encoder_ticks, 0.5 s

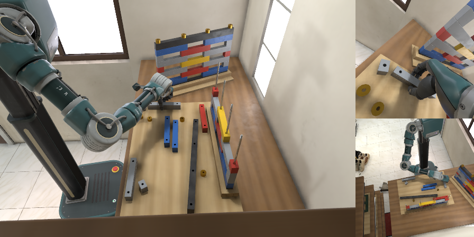R joints 40 30 -66 92 66 -54 -32, 467 35 33, 0 0 -100, 19 98 0, 26, tips 15 26 124, 24 67 125, 6 66 125, -10 40 66, -22 39 59. Torso joints 769. Base. Camera 417 -797 743, 11 71 -70, 99 -17 -2
2500,2388,1303,3098,2801,1437,1689,26,15,26,124,24,67,125,6,66,125,-10,40,66,-22,39,59,769,0,0,2048

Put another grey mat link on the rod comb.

2496,2387,1301,3093,2799,1443,1685,3,16,41,122,23,57,124,6,59,123,-10,40,63,-21,40,57,769,0,0,2048
